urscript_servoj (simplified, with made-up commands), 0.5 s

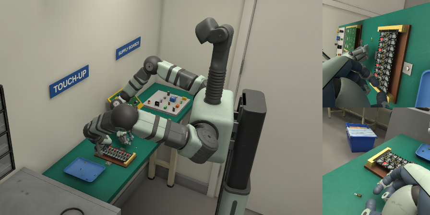R joints 108 16 5 82 -42 -56 -57, 405 -144 19, -59 2 -81, 5 100 -1, 4, tips 15 27 90, 15 52 92, 6 37 62, -8 34 55. L joints 119 19 34 95 -2 -32 -129, 503 34 77, 36 -17 -92, 56 83 6, 4, tips 14 -27 90, 15 -52 92, 6 -36 62, -8 -34 55. Torso joints 689. Base. Camera 89 1257 1049, 11 -86 -49, -98 -18 8
right: servoj([1.8904, 0.2871, 0.0863, 1.4398, -0.7311, -0.9816, -0.9885])
right: rq_move(241)
right: set_thumb([0.015, 0.027, 0.090])
right: set_index([0.015, 0.052, 0.092])
right: set_middle([0.006, 0.037, 0.062])
right: set_ring([-0.008, 0.034, 0.055])
left: servoj([2.0740, 0.3327, 0.5921, 1.6534, -0.0269, -0.5591, -2.2500])
left: rq_move(241)
left: set_thumb([0.014, -0.027, 0.090])
left: set_index([0.015, -0.052, 0.092])
left: set_middle([0.006, -0.036, 0.062])
left: set_ring([-0.008, -0.034, 0.055])
set_torso([0.689])
set_base([0.000, 0.000, 0.0000])

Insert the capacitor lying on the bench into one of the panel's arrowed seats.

right: servoj([1.8855, 0.2561, 0.0743, 1.4525, -0.7365, -0.9810, -1.0176])
left: rq_move(240)
left: set_index([0.016, -0.051, 0.092])
set_base([0.000, 0.000, -0.0002])
